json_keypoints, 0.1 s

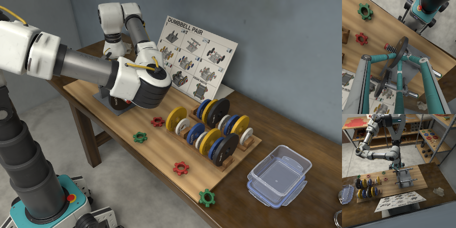R 426 -85 146, 0 2 -100, -1 100 2, 4, tips 0 -16 198, 1 4 198, -3 4 197. Base. Camera -70 -881 797, 53 53 -66, 71 -71 0
{"arm": {"points": [426.4, -87.5, 265.7, 426.0, -97.1, 145.5, 425.8, -73.1, 145.9], "thumb": [0.0, -15.6, 197.8], "index": [0.7, 4.4, 198.3], "middle": [-2.7, 4.4, 197.1]}, "base": [0.0, 0.0, 0.000]}

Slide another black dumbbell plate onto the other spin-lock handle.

{"arm": {"points": [426.2, -73.5, 267.4, 426.0, -82.9, 147.2, 425.8, -59.5, 147.6], "thumb": [0.0, -11.2, 196.4], "index": [-4.2, 0.4, 195.4], "middle": [2.3, 0.9, 194.6]}, "base": [0.1, 0.0, 0.000]}
